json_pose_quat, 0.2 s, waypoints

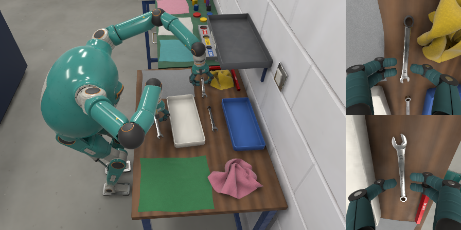R 350 -211 31, 0 0 -100, -99 -16 0, 25, tips 0 -22 130, 12 20 131, -12 20 131. L 616 47 34, 15 0 -99, 99 -8 15, 25, tips 0 22 129, 12 -20 130, -12 -20 130. Base. Camera 374 -1099 1045, 4 67 -74, 100 -8 -1
{"right": {"position": [0.350, -0.211, 0.031], "rotation": [0.002, 0.761, -0.649, -0.001], "gripper": 0.025, "thumb": [0.000, -0.022, 0.130], "index": [0.012, 0.020, 0.131], "middle": [-0.012, 0.020, 0.131]}, "left": {"position": [0.616, 0.047, 0.034], "rotation": [0.049, 0.731, 0.678, 0.055], "gripper": 0.025, "thumb": [0.000, 0.022, 0.129], "index": [0.012, -0.020, 0.130], "middle": [-0.012, -0.020, 0.130]}, "base": [0.000, 0.000, 0.000]}

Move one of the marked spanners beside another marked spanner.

{"right": {"position": [0.353, -0.212, 0.013], "rotation": [0.002, 0.754, -0.657, -0.001], "thumb": [0.000, -0.022, 0.129]}, "left": {"position": [0.624, 0.049, 0.015], "rotation": [0.015, 0.733, 0.680, 0.017], "index": [0.012, -0.020, 0.129], "middle": [-0.012, -0.020, 0.129]}}
